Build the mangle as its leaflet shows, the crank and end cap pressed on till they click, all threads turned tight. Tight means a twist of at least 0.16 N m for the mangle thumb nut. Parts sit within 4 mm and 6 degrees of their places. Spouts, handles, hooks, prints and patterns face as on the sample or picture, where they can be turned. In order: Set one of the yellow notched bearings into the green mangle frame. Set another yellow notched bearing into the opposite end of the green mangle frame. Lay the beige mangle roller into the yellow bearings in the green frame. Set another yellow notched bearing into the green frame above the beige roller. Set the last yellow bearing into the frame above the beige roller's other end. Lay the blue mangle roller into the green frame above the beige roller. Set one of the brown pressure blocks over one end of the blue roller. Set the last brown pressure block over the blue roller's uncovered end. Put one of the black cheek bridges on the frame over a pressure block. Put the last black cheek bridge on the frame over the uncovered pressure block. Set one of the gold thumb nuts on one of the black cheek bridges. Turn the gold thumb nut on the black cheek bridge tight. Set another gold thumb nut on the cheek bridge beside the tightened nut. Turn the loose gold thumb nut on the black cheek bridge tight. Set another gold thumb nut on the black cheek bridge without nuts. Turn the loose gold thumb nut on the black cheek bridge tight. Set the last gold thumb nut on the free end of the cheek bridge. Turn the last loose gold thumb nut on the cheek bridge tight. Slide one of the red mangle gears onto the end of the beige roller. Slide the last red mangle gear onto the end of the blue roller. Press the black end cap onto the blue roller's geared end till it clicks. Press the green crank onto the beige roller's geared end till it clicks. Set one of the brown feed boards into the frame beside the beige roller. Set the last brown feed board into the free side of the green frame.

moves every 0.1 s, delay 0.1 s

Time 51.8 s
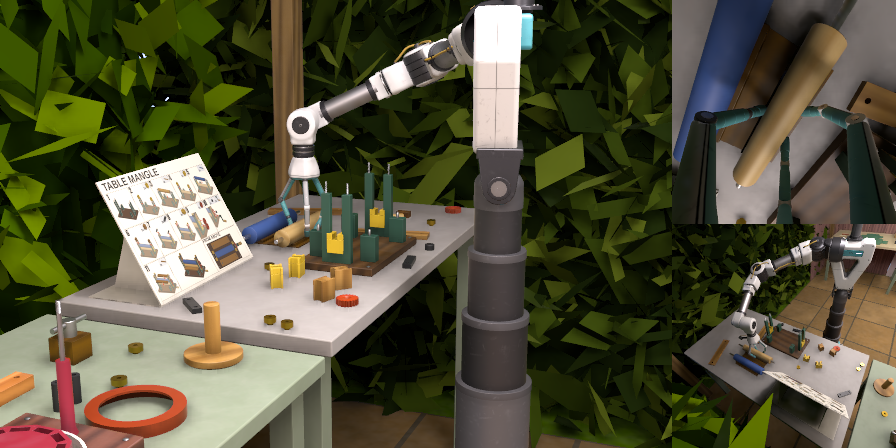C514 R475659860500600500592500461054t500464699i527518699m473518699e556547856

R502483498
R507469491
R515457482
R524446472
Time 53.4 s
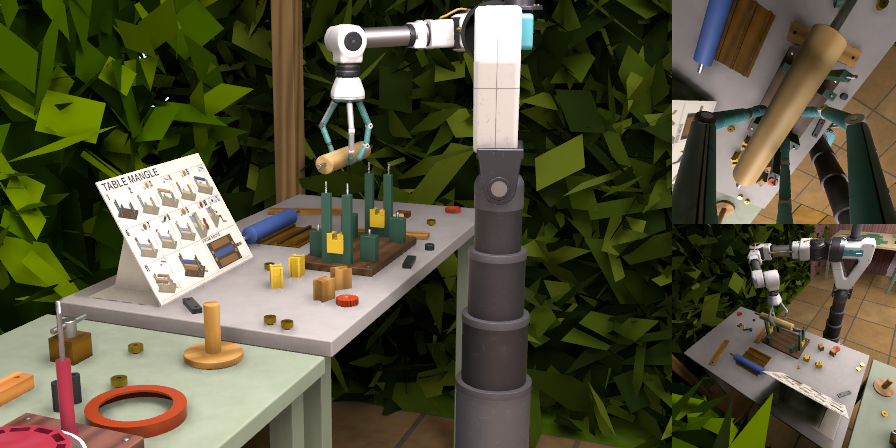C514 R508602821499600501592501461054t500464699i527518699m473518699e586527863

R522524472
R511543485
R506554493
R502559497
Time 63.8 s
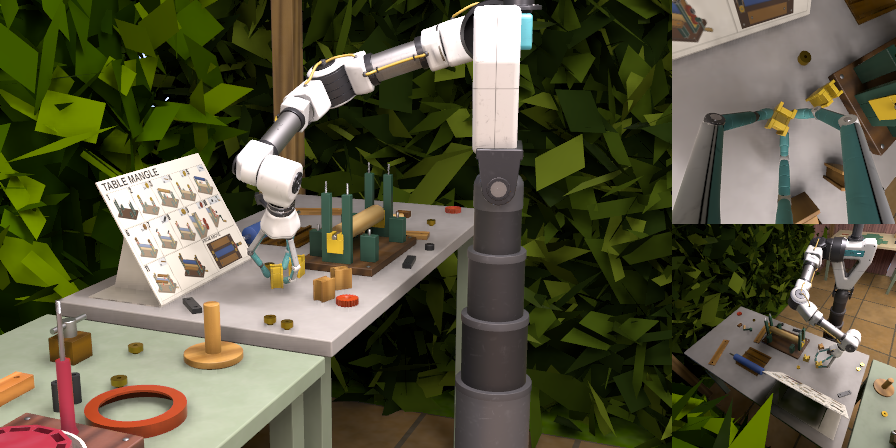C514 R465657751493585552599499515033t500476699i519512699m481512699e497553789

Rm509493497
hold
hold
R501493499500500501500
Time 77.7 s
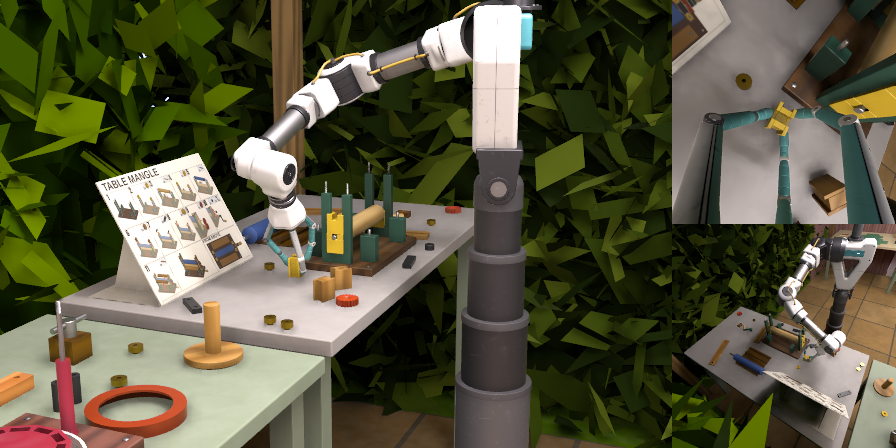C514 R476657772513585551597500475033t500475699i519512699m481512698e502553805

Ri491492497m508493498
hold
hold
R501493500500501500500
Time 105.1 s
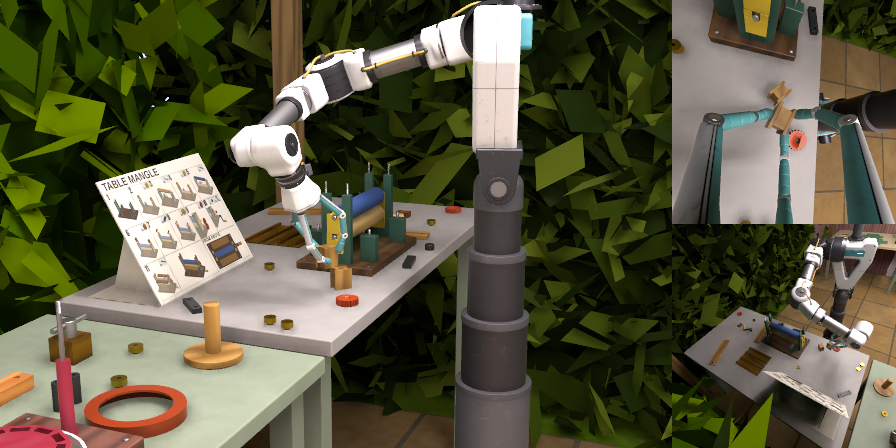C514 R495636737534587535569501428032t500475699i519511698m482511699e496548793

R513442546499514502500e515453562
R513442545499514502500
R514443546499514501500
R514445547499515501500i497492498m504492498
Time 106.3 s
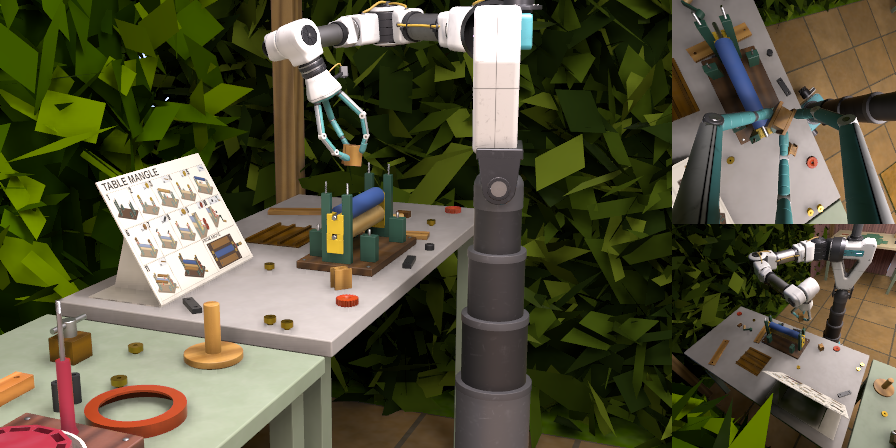C514 R509591790542590508520500402033t500475699i519511699m481510699e537522850

R519491570500521498500e570499531
R520498571500521497500e567501525
R520506570500521497500e562502519
R520513569500521496500
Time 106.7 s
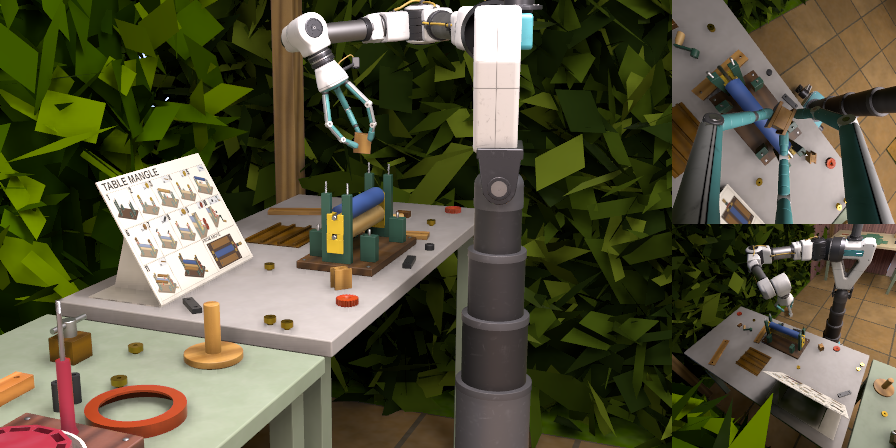C514 R515590813545589497496499400033t500475699i519511699m481510699e559522859

R519519568500521496500
R519524567501520496500
R518527563501518496500
R516528556501516496500
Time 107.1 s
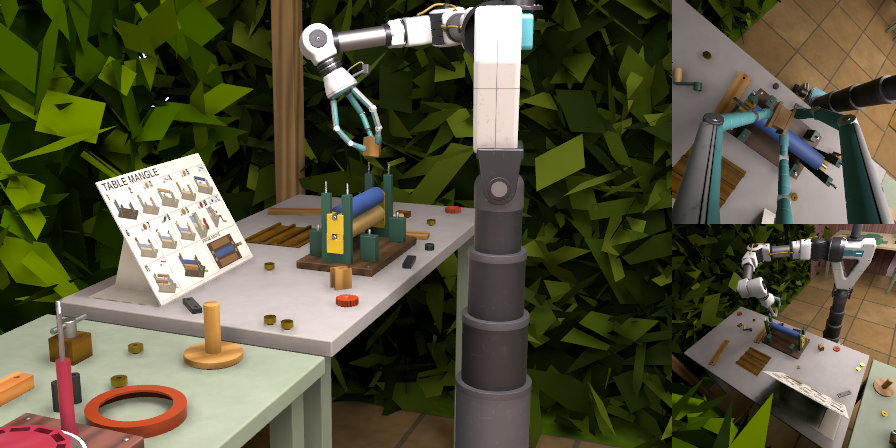C514 R521597835547587485473499404033t500475699i519511699m481510699e574524862

R512529540501512496500
R508528525
R504521510501503499500
hold
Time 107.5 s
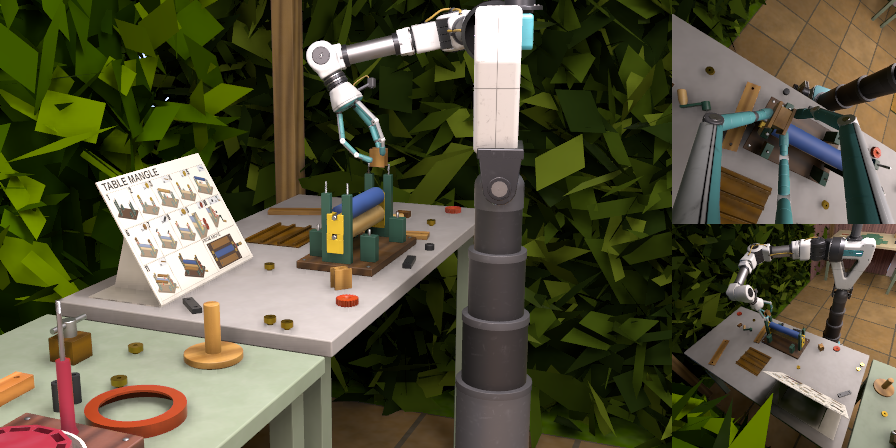C514 R524607846549585480462500407033t500475699i519511699m481510699e576526863

R500503499
R501500498
hold
hold
hold
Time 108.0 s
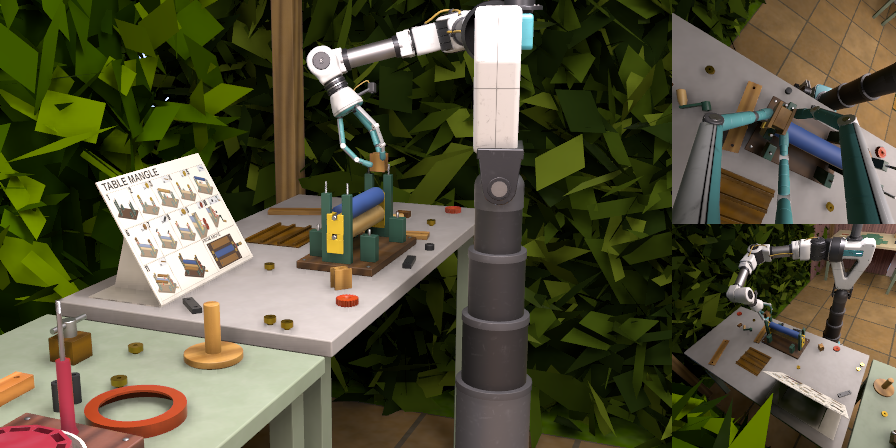C514 R524608846548585481462501407033t500475699i519511699m481510699e576526863

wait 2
R500500499499500500500
R500502499
R500505499
R501507498499501500500
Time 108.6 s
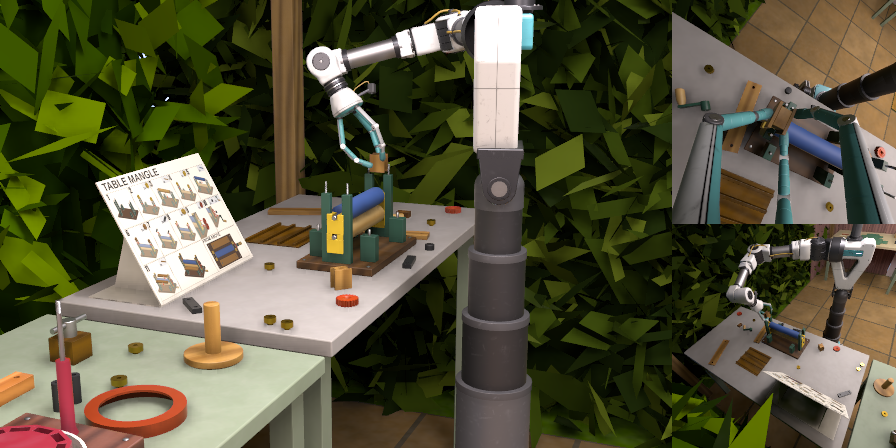C514 R524609846548585480462500407033t500475699i519511699m481510699e576527863

R501508498
R501509498
R501514499
R501519500
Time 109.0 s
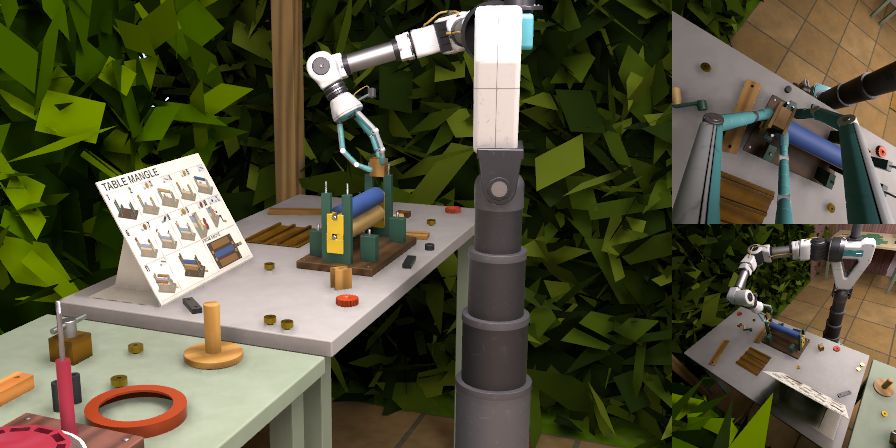C514 R524612845548585479461499408033t500475699i519511699m481510699e575528863

R501522500
R501521500
R501517499
R501512499
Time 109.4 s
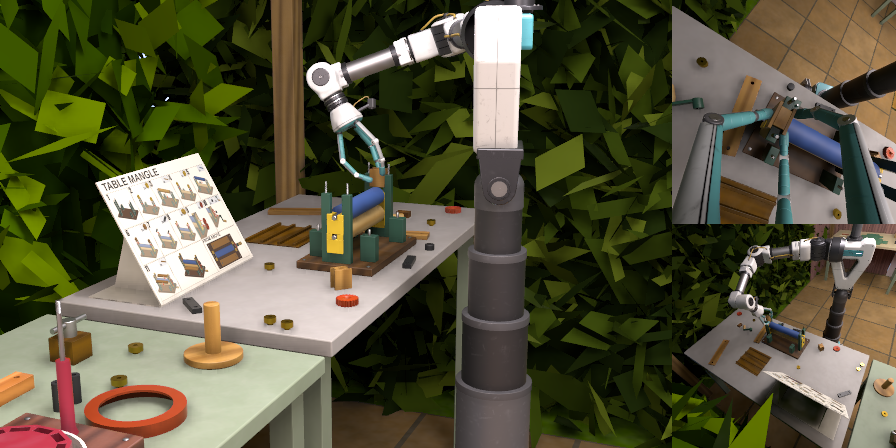C514 R524620846548585479461499408033t500475699i519511699m481511699e574529862

R501507499
hold
hold
hold
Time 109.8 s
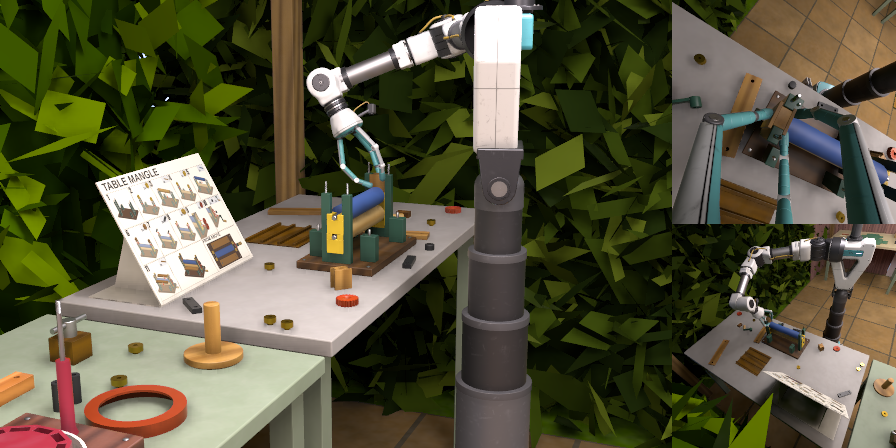C514 R524622846548585479461499408035t500473699i520512699m481512699e573530862

Rt500508498i498494498m503494498
Rt500503500i499498500m501498500
Rt500499500i501500500m499500500
Rt500499500i501500500m499500500
Rt500498500i502500500m498500500
Rt500498500i503501500m497501500
Rt500494500i507503500m492503500
Rt500495500i508504500m491504500
Rt500498500i505503500m494503500
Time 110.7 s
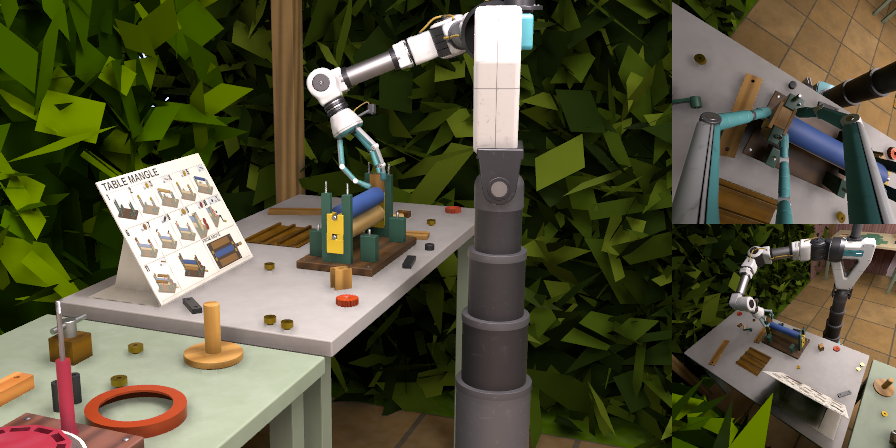C514 R524622846548585479461499408048t500468699i526515699m474515699e573530862

Ri502501500m498501500
hold
hold
R501492498
R501483498
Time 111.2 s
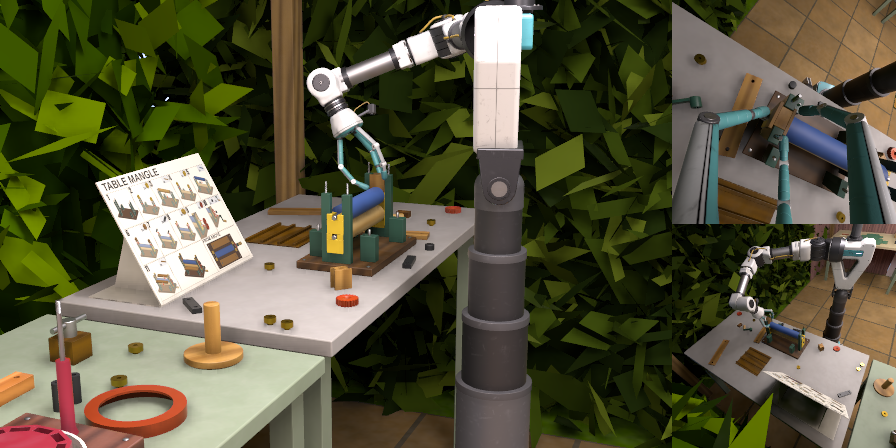C514 R524621846548585479461499408051t500469699i528516699m472516699e573530862

R501468499
R501456498t500497500i502501500m498501500
R501448496500499500500
R499448491500498500500e505489501
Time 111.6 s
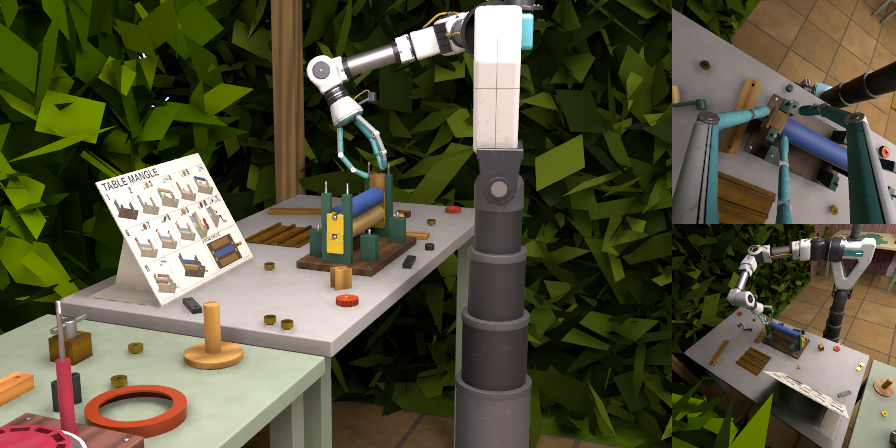C514 R524610846548585479461499408055t500466699i529517699m471517699e576527863

R496461477500495500500e496490501
R491476461500492501500
R488490444501488502500
R485496433501486502500
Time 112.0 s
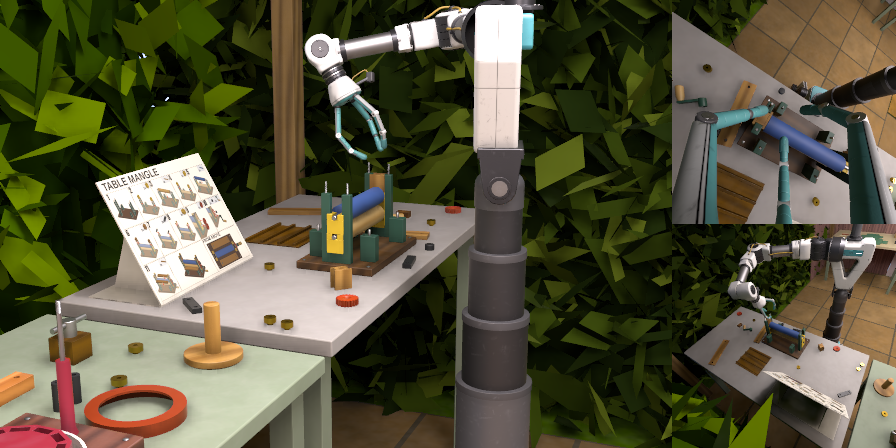C514 R521600836548586483469499405056t500466699i530517699m470517699e573525862

R484497428501484502500
R484496426500484502500
R483493426500484502500
R484490426500484501500e445497483
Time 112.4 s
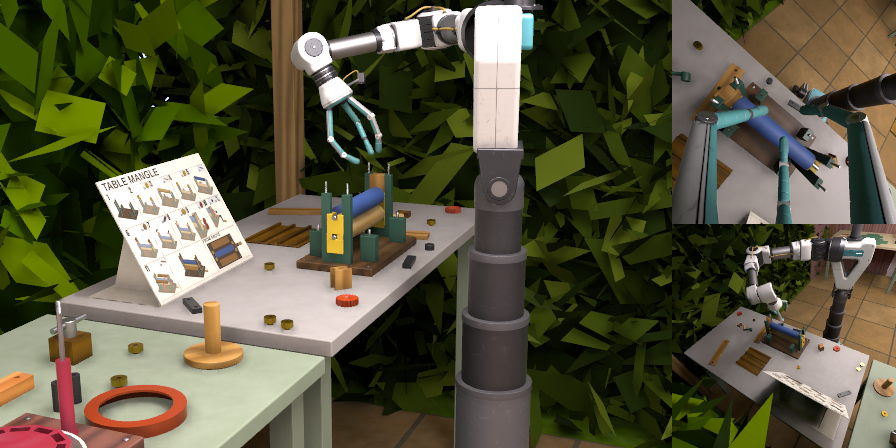C514 R516599813548587493487500401056t500466699i530517699m470517699e559525859

R484488427500483501500e440495478
R485488427500483500500e438494473
R485495428500483500500
R485505429500484500500
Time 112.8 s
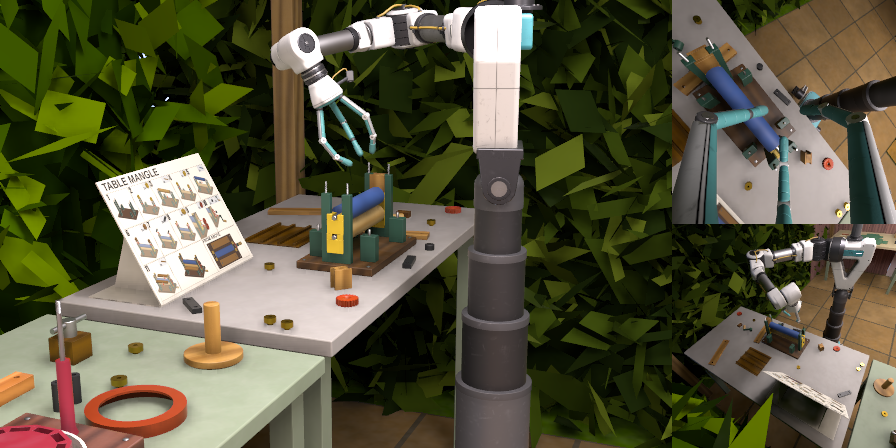C514 R511596791549587503506500400056t500466699i530517699m470517699e538523850

R486518432500484499500
R486529435500485499500
R488539440500486499500
R488546444500488499500
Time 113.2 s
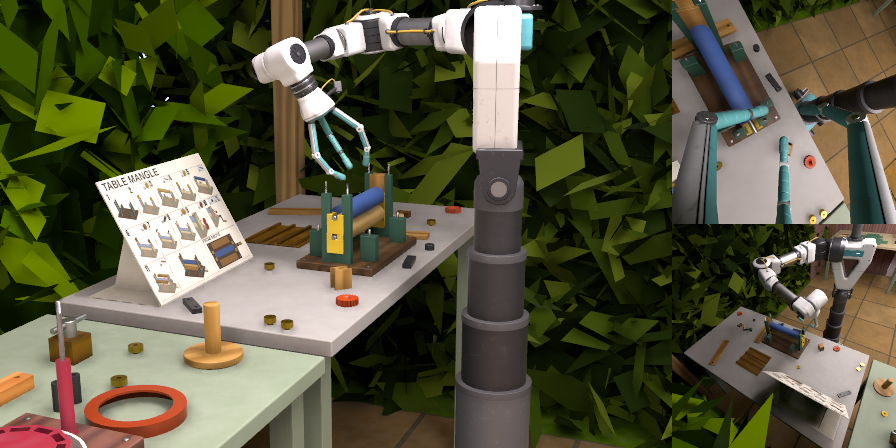C514 R506604770548587512524501403056t500466699i530517699m470517699e518528835

R490550448500489499500
R490553451500490499500
R492556457500491499500
R493559464500492499500
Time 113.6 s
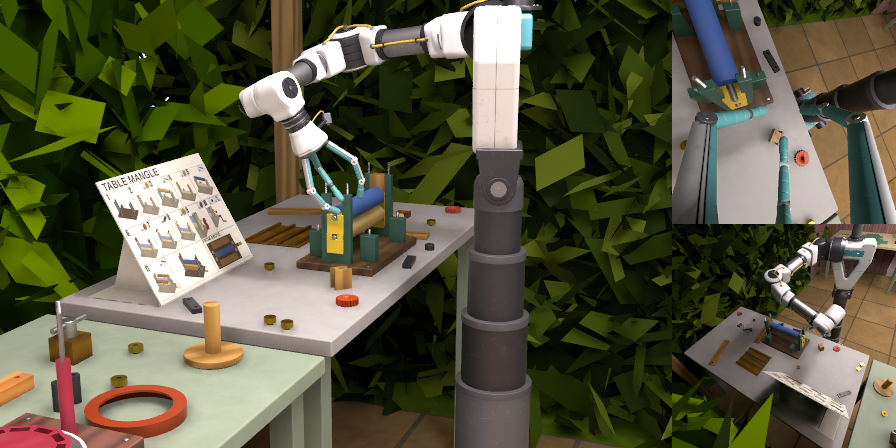C514 R502621754549585519535500406056t500466699i530517699m470517699e505538818

R495560473500494500500
R497557481500495500500
R499548489
R500536494
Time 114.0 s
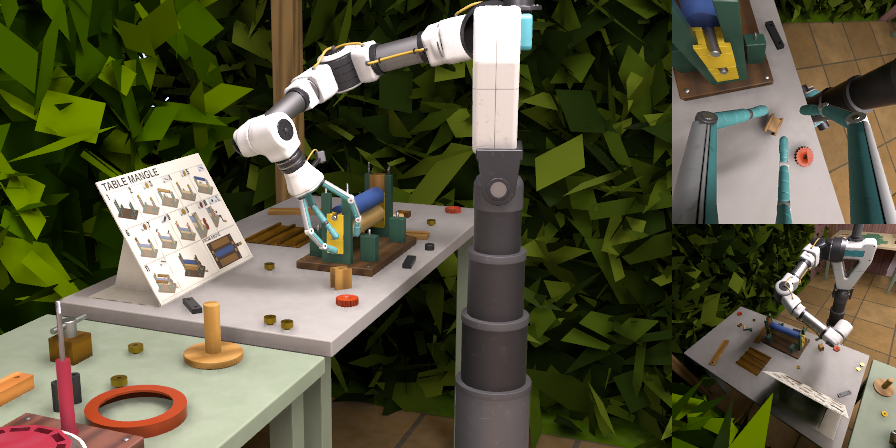C514 R501640747549585522541500409056t500466699i530517699m470517699e502549807

R500522497
hold
hold
R501500499
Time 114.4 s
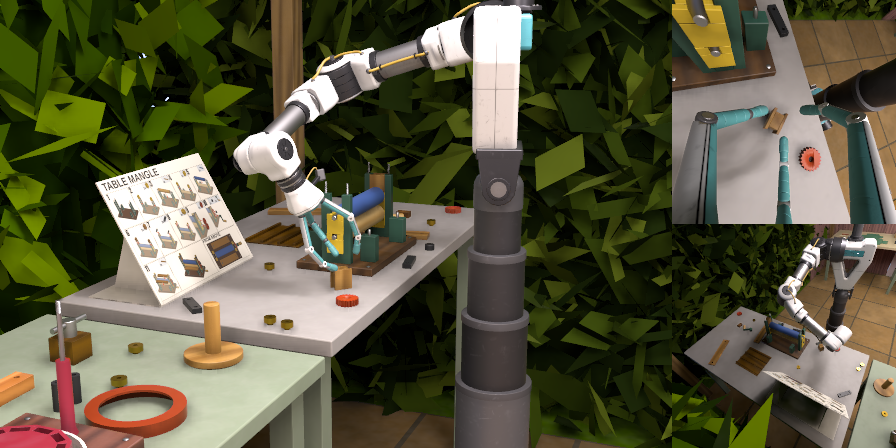C514 R501646746548585522541500409056t500466699i530517699m470517699e502552805

hold
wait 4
R500504499
R500511499
R501519498
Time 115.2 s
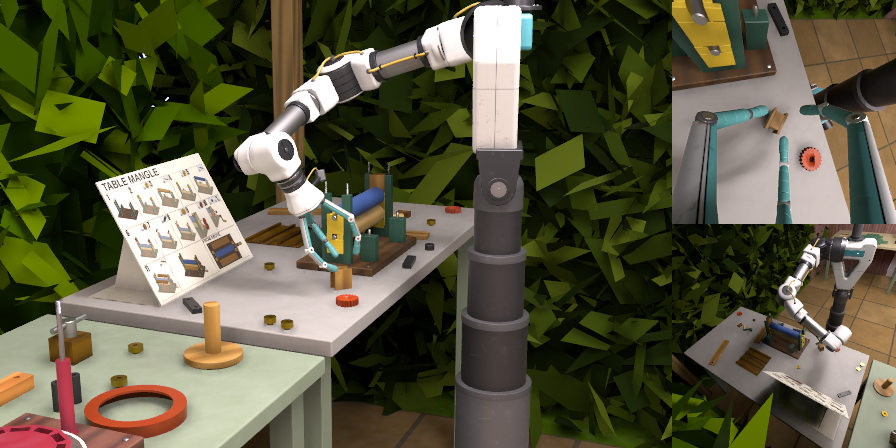C514 R501647746548585522541500409056t500466699i530517699m470517699e502552805

R501524498
R501524498
R500520499
R501512499
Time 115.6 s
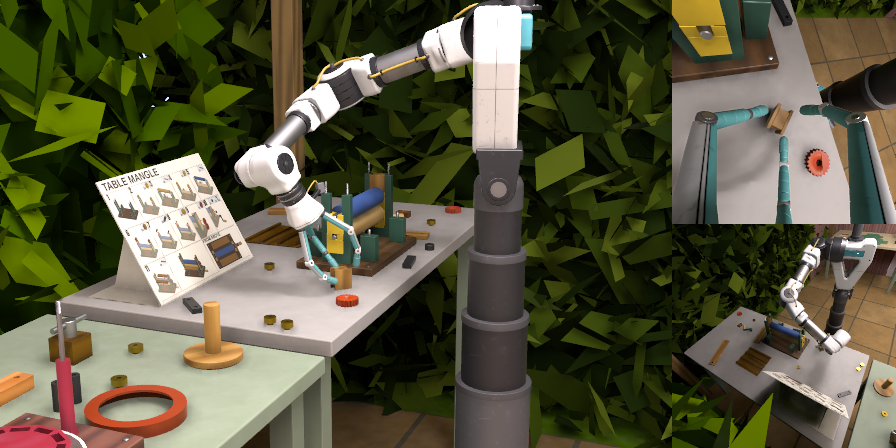C514 R501655746548585522541500409056t500466699i530517699m470517699e502557802

hold
R501501499
Rt500502500i498499500m502499500
Rt500508500i493496500m507497500
Rt500511500i490494500m510495500
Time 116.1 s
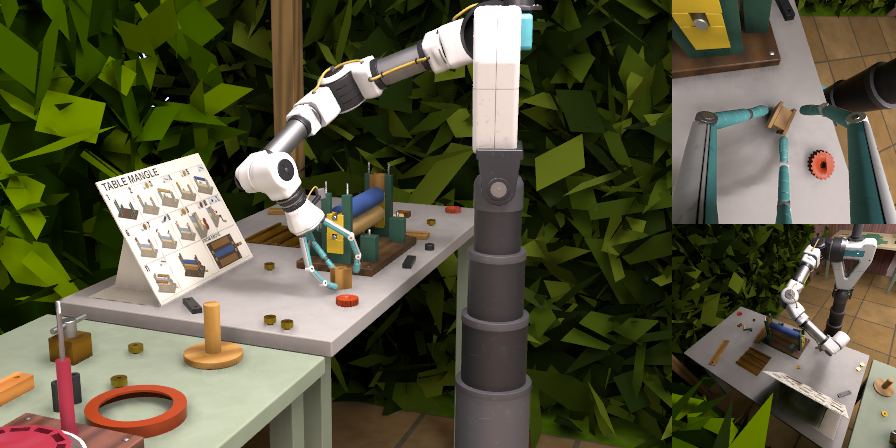C514 R501657746548585522541500409054t500467699i529517699m471516699e503557802

Rt500511500i490494500m510495500
Rt500505500i496498500m504497500
Rt500503499i496498499m503497499
Rt500507497i492494496m507494497
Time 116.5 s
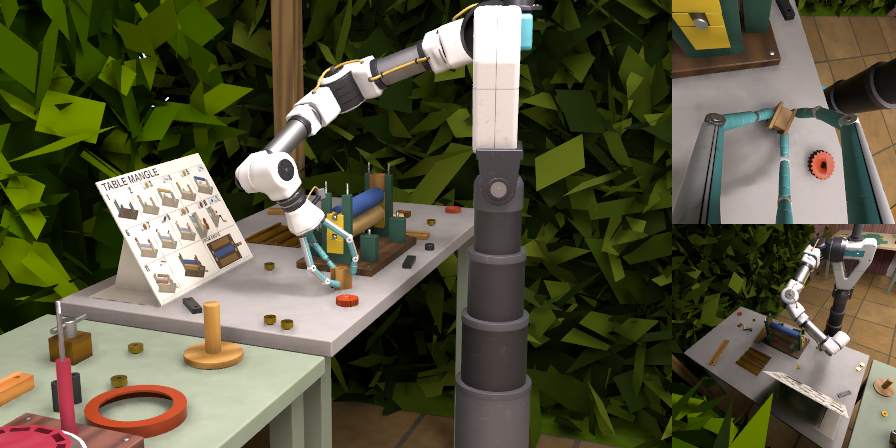C514 R501657746548585522541500409037t500475700i521513700m479513699e503557802

Rt500508497i490493496m509493496
Rt500511497i490492497m510493497
Ri492492498m508494498
Ri493492498
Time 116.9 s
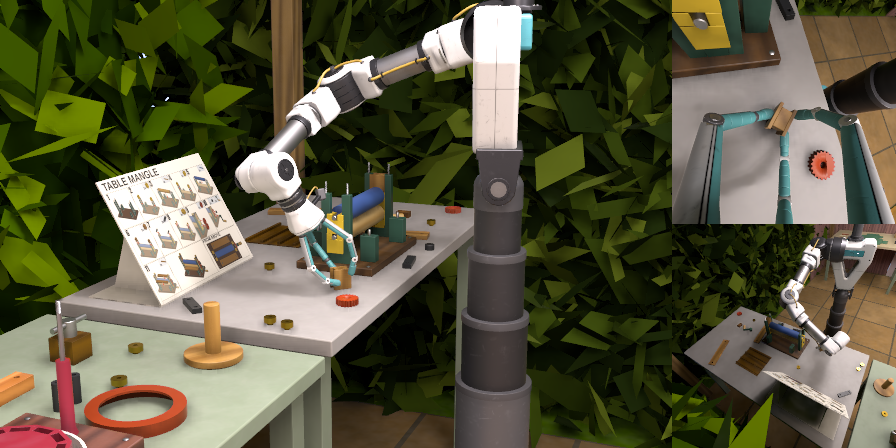C514 R501657746548585522541500409032t500476699i518512699m482512698e503557802

Rt500510498i493491497m506493498
hold
hold
R500493499e499493503
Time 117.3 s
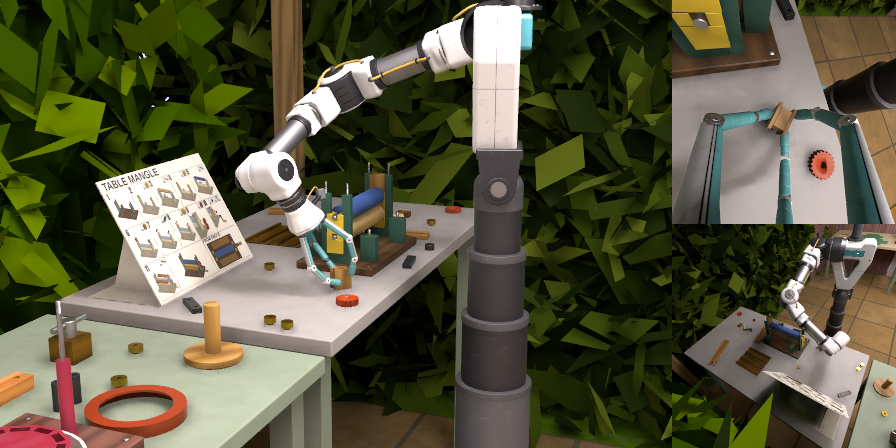C514 R501657746548585522541500409032t500475699i518512698m482511698e503557802

R500485500500501501500i494491497m505493498
R500472505500503501500
R500460511500507502500
R499450521499513502500
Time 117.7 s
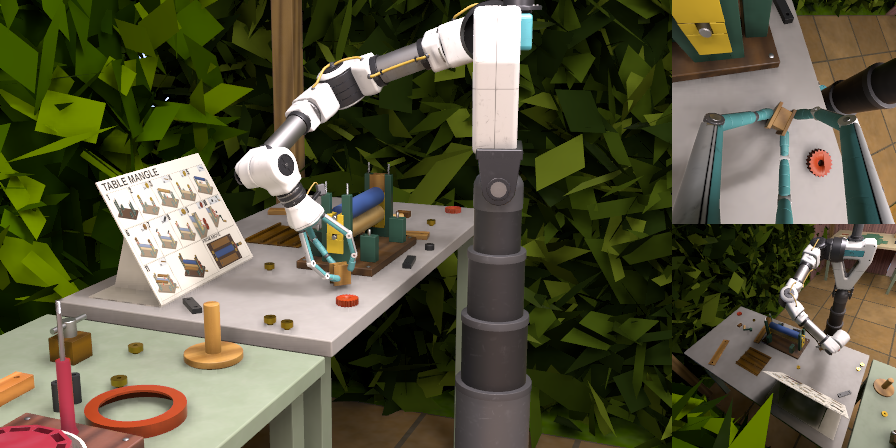C514 R500652747548585521540500408032t500475699i518511698m482511698e503553806

R497444530499518502500
R495441535499521502500i495490497m504493498
R494439536499522501500
R493437534500521501500
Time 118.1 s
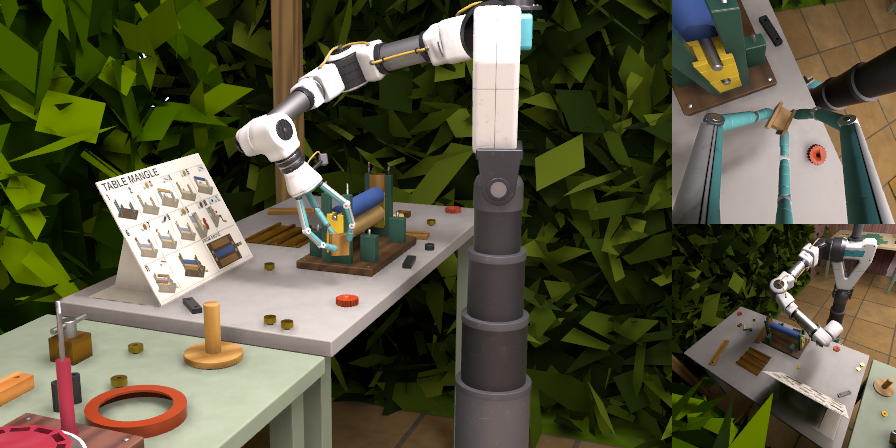C514 R499634756548587510521500402032t500475699i519511698m482511698e510542823

R492436532500520500500
R492437532500519499500
R493440533500520499500i495491498m503493499
R497451535500521498500
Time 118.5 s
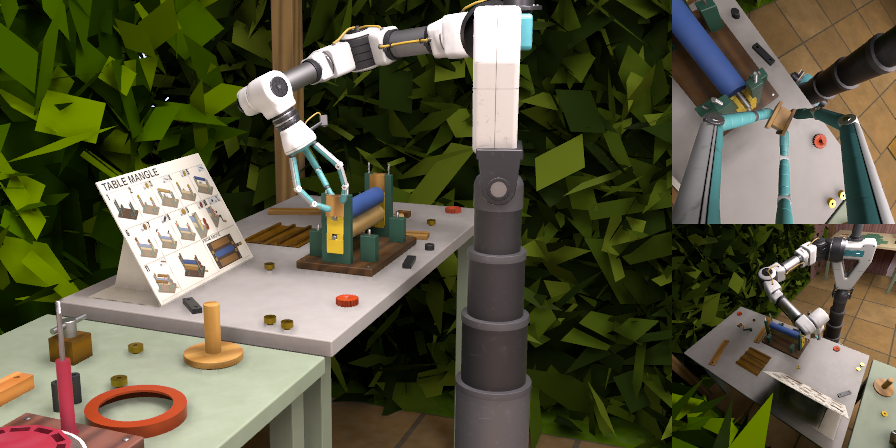C514 R496614766549587499498499400032t500475699i519510698m482511698e519533835

R500462536499522497500
R505479534499522496500
R506493531499520496500
R507509522500515497500
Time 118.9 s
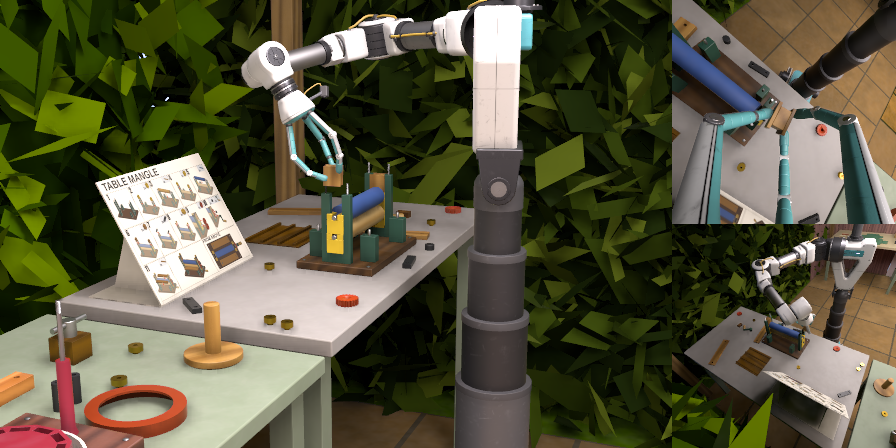C514 R496602777549586485474499404032t500475699i519510699m482511699e530530845

R505518513500509498500t500512497m502492498
R503517505501505499500e507505504
R501511501t500511497i490495497m509495497e502502501
Re500500500
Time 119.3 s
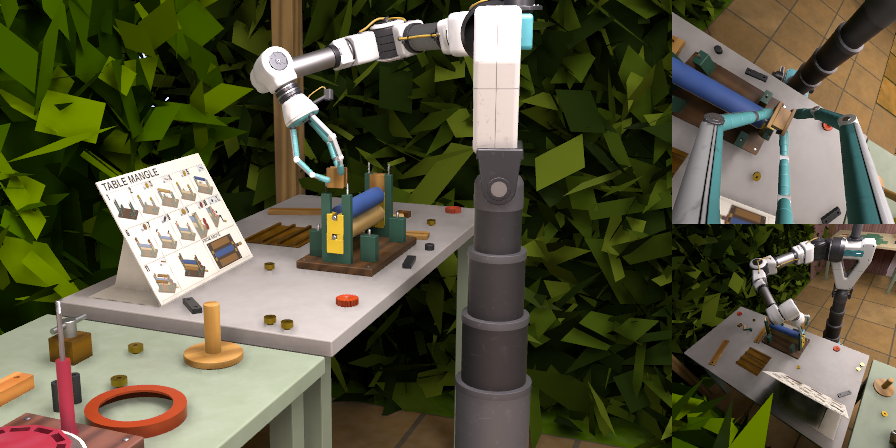C514 R497607782549585480463499407032t500475699i519511698m482510698e533531847

hold
Ri493492498m507493498
hold
hold
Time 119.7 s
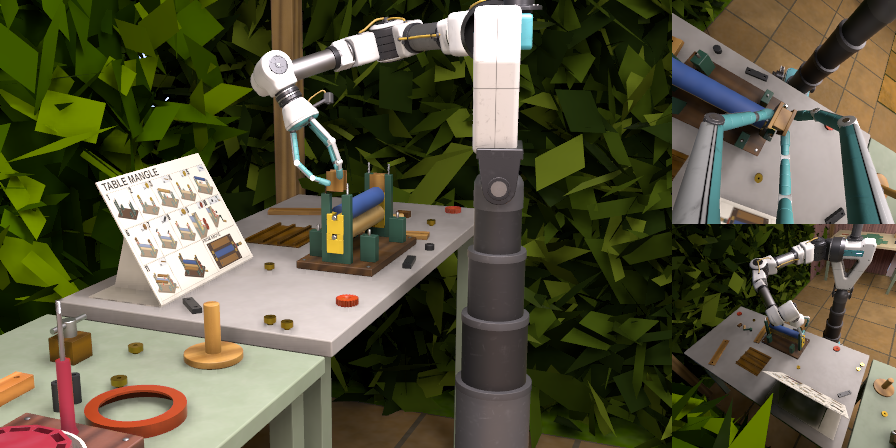C514 R497608782549585480463500407030t500476699i517512698m484512698e533531847

Ri493491497
hold
Ri494491497m505492498
hold
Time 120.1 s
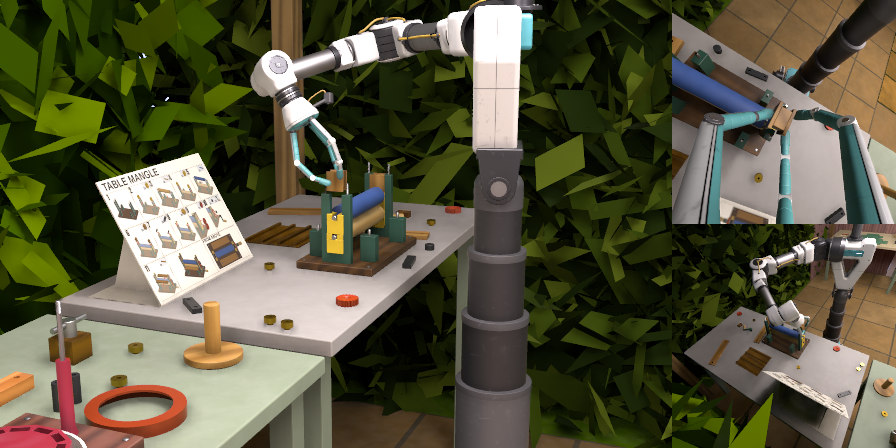C514 R497608782549585480463500407030t500476699i517511699m484512698e533531847

hold
R501501498
R501503498
R501506498500501500500
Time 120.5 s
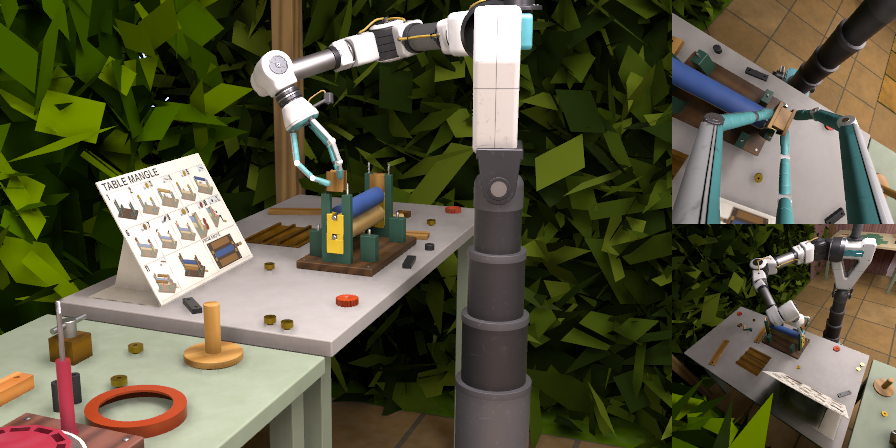C514 R497608782549585480463500407030t500475699i517511699m483511698e533531847

R500507498
R500508498
R501509498
R501515498t500510498i495490497
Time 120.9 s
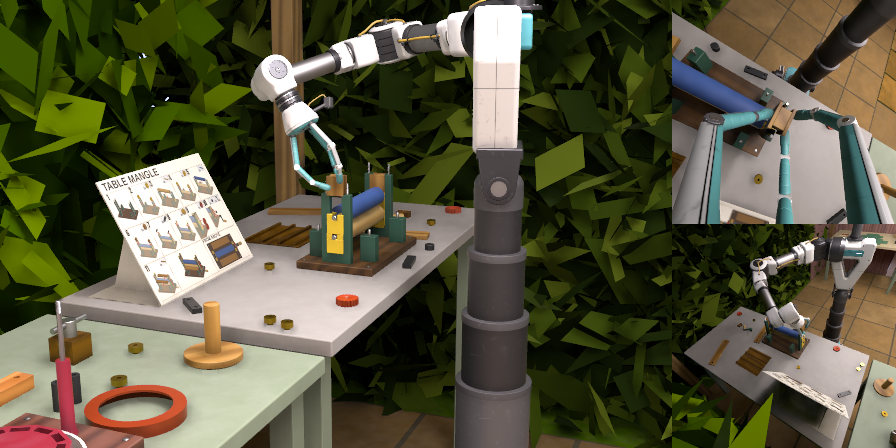C514 R497611782549585480462500408030t500475699i517511699m483511698e533533847

R501520498
R500523498
R500521498500500501500m504493497
R501516499
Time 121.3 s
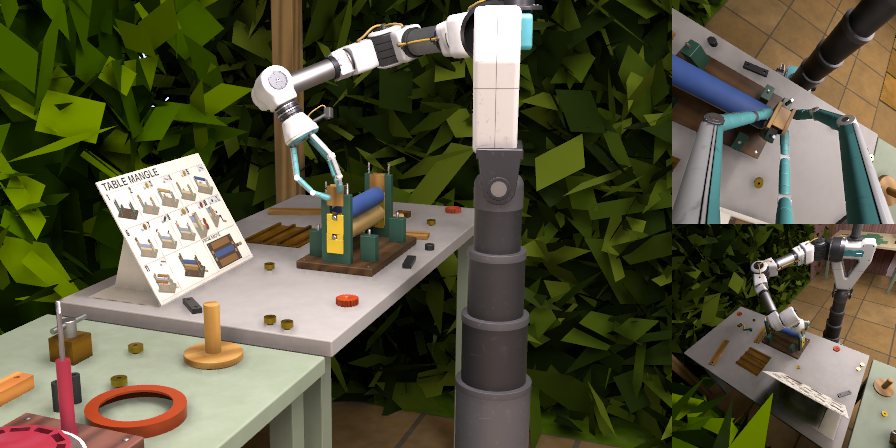C514 R497618781549585480462500408030t500474699i517510698m484510698e532536846

R501512499
R501507499
Ri496492498m503493499
hold
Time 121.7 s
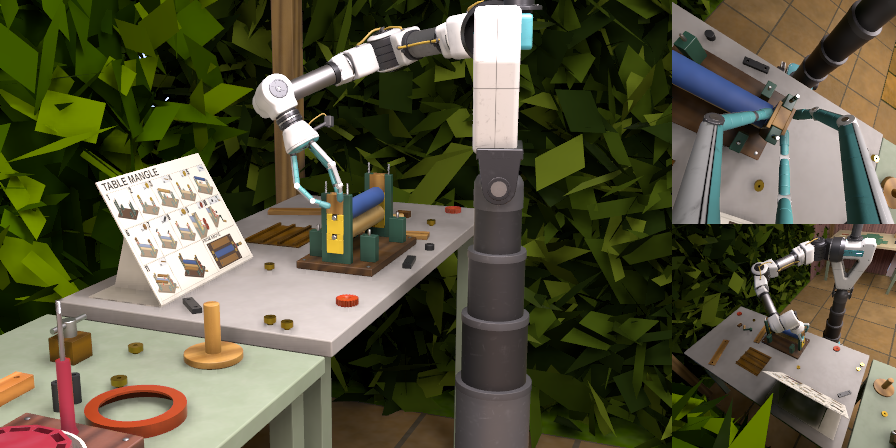C514 R497622782549585480462500407030t500474699i517510698m484510698e532537846

Ri492495497m507495498
hold
hold
Rt500505499i497496499m503497499
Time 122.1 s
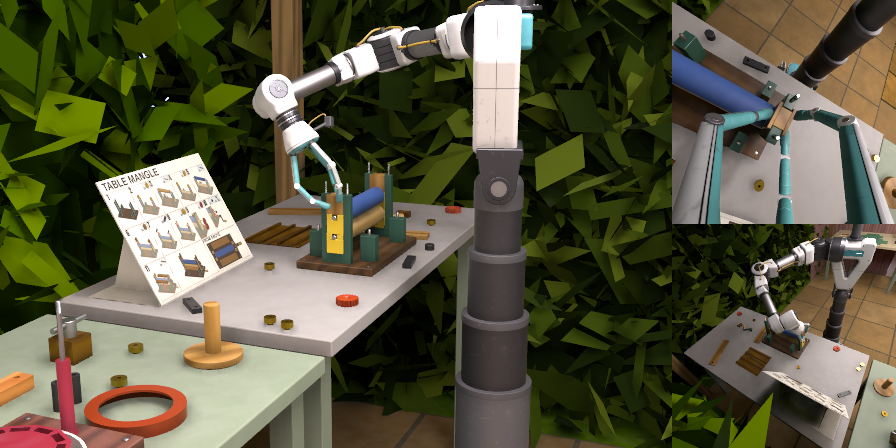C514 R497622782548585480462500408032t500474699i517512698m483511698e532537846

Rt500499500i501499500m500499500
Rt500498500i502500500m499500500
Rt500498500i502500500m498500500
Rt500498500i502500500m497501500
Rt500498500i503501500m497501500
Rt500495500i508504501m492504501
Rt500497500m493503501
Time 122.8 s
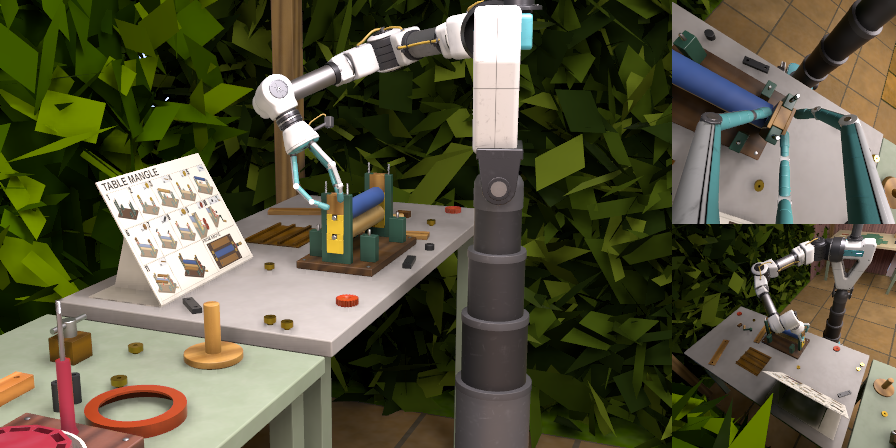C514 R497622782548585480462499408040t500470699i521513699m479513699e532537846

Ri506503501m494503501
hold
hold
Ri501500500m499500500
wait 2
R501492498
R501484498
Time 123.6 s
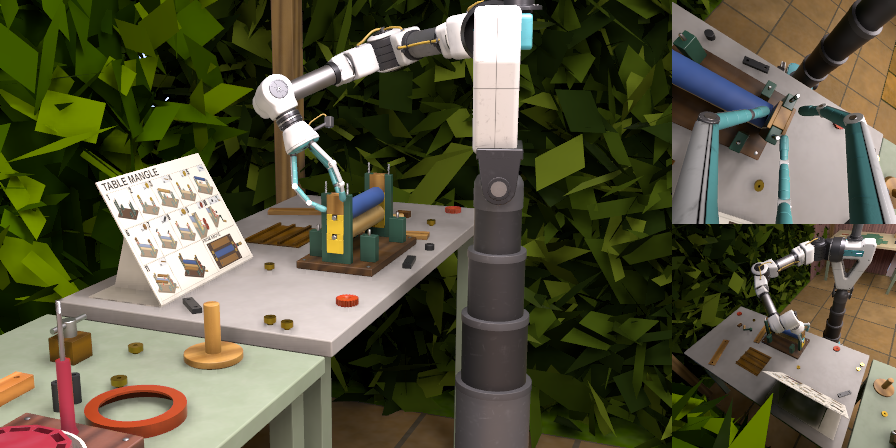C514 R497622782548585480462499408051t500468699i527516700m473516699e532537846

R501468498
R501455499i499499500
R503446499499498501500t500505499i494496499m506496499
R506445500498495502500t500502500i499499500m501499500e508476507
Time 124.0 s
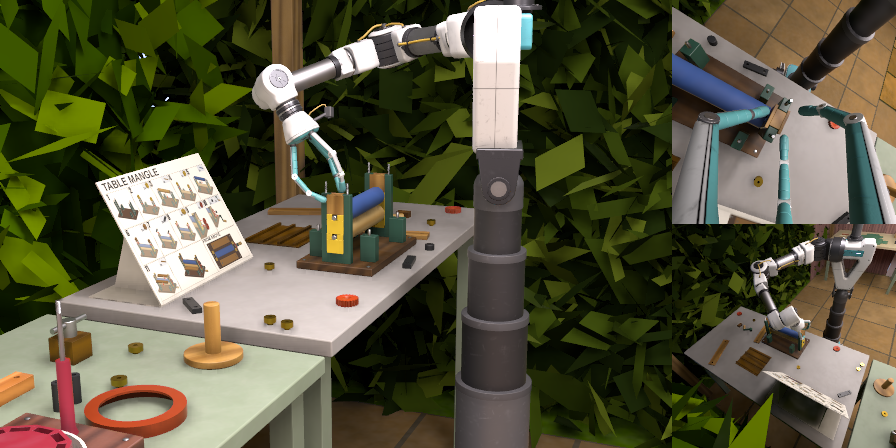C514 R497609781548585480462499407048t500469699i526515699m474515699e534532847

R513458501496490505500
R519474503494485508500
R524491504493481510500t500499500
R525499505493479511500
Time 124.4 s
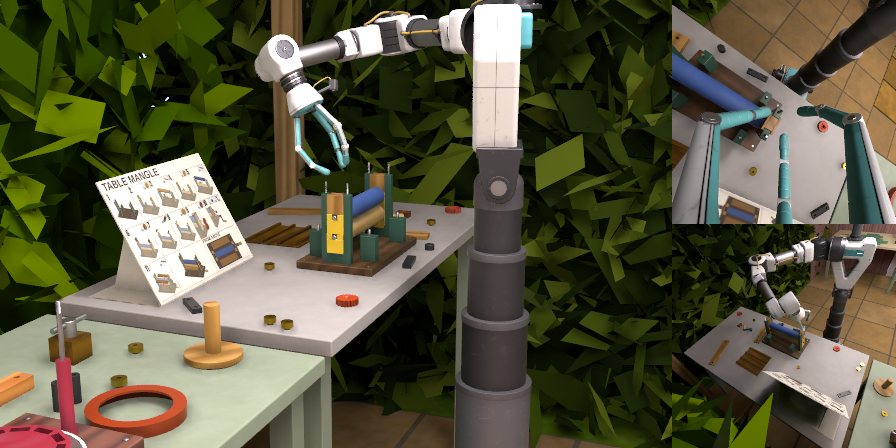C514 R502599783544588481476491403047t500470699i526515699m474515699e539527851

R525504505493478511500
R524506504494478511500
R525508505494478511500
R526510505495478511500
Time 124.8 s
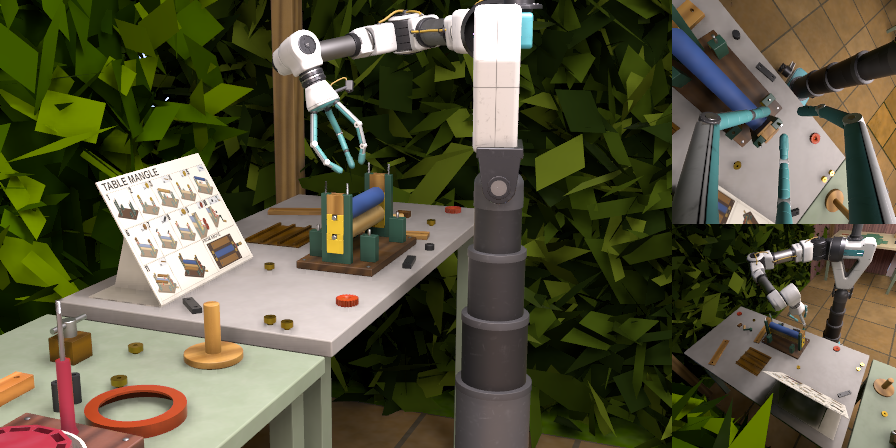C514 R508601785538591484499483401047t500469699i526515700m474515699e548527855

R526514505495478510500
R526518506495477510500
R526524506496477510500
R527528507496477510500
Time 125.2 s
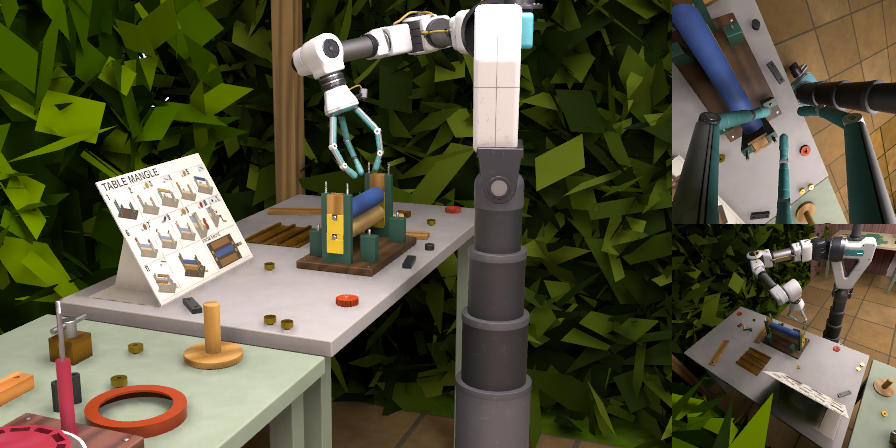C514 R516606787530594487526479406047t500469699i526515700m474515699e557529859

R527532507497477510500
R526534506497477509500
R526536505498477509500
R525536504498477509500
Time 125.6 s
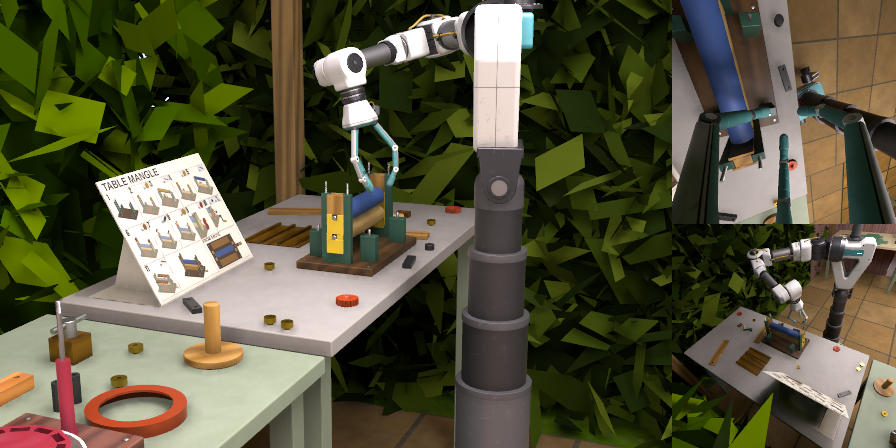C514 R524617790523597490552480417047t500469699i526515700m474515699e567531861

R525536503499477509500
R524537503499476509500
R524537502500476509500
R523537502500476509500
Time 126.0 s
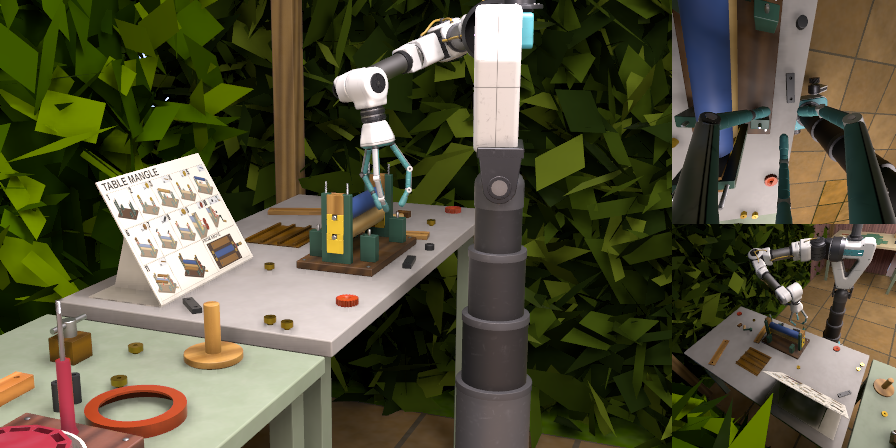C514 R531630792515599494574485434047t500469699i526515700m474515699e574533862

R524537502501476508500
R524537502501476508500
R523537502502476508500
R522536501502477507500
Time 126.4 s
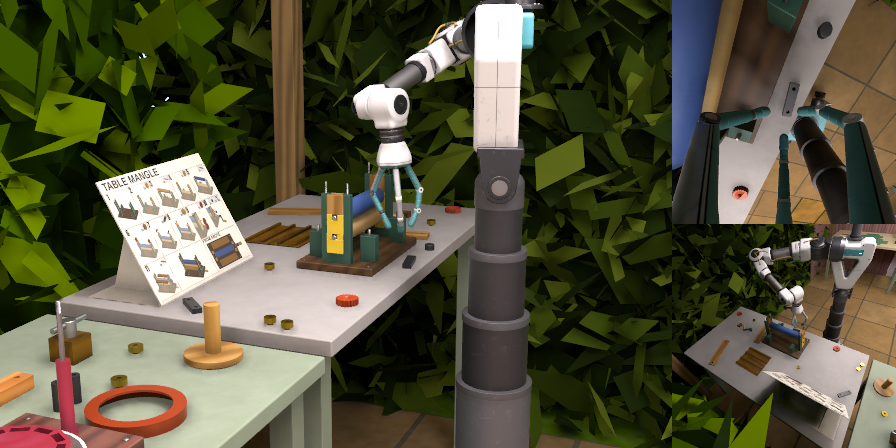C514 R538642794507600497590493457047t500469699i526515700m474515699e579535862

R518533501502481506500
R514528500501487504500e502504500
R508519500501492503500
R504511499
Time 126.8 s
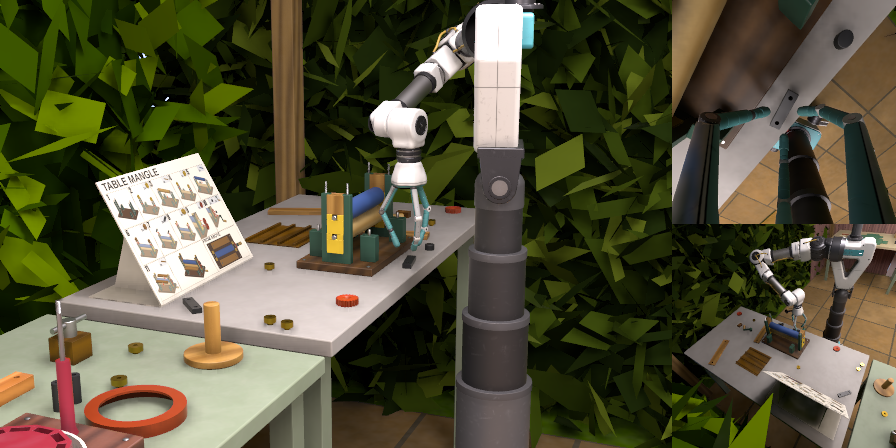C514 R543653794501600500597499476047t500469699i526515700m474515699e579537862

hold
R501501499500500500500
R501499499
hold
